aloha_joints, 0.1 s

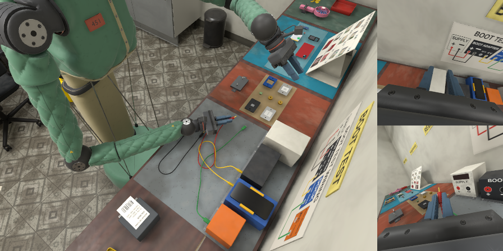R joints 8 17 -52 101 -78 -11 -80, 637 160 111, 74 67 4, 67 -73 -10, 10. L joints 50 49 -49 120 29 -75 -128, 825 238 439, 80 -6 -59, -8 -100 0, 32. Torso joints 891. Base. Camera 827 -511 1058, -30 47 -83, 85 52 -1
[0.867, 0.863, -0.854, 2.098, 0.504, -1.307, -2.232, 0.30, 0.145, 0.302, -0.913, 1.760, -1.360, -0.185, -1.397, 0.09, 0.891, 0.000, 0.000, 0.000]

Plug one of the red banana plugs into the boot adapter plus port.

[0.867, 0.864, -0.853, 2.101, 0.505, -1.307, -2.232, 0.30, 0.157, 0.287, -0.950, 1.765, -1.187, -0.399, -1.596, 0.00, 0.891, 0.000, 0.000, 0.000]
